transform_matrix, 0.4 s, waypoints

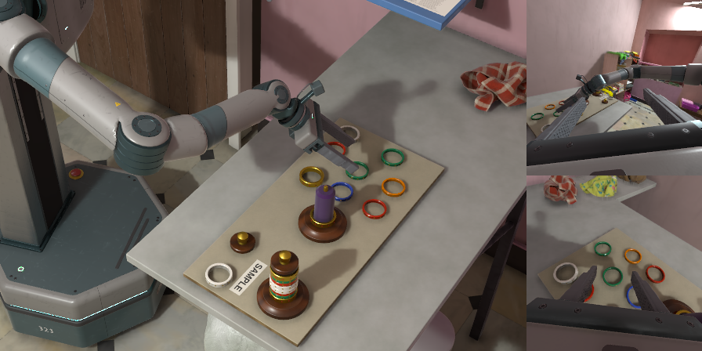R 823 -92 73, 70 21 -68, 30 -96 0, 77. L 498 148 319, 21 -98 -7, -92 -22 32, 128. Camera 988 -1554 1510, -17 67 -72, 97 26 1
right matrix: 0.652 0.295 0.698 0.823 0.204 -0.955 0.214 -0.092 0.730 0.003 -0.684 0.073; gripper: 0.077
left matrix: 0.329 -0.921 0.209 0.498 0.004 -0.220 -0.975 0.148 0.944 0.322 -0.068 0.319; gripper: 0.128

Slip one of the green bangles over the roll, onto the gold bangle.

right matrix: 0.653 0.295 0.698 0.844 0.203 -0.956 0.213 -0.085 0.730 0.003 -0.683 0.030
left matrix: 0.329 -0.921 0.209 0.498 0.004 -0.220 -0.975 0.148 0.944 0.321 -0.069 0.318
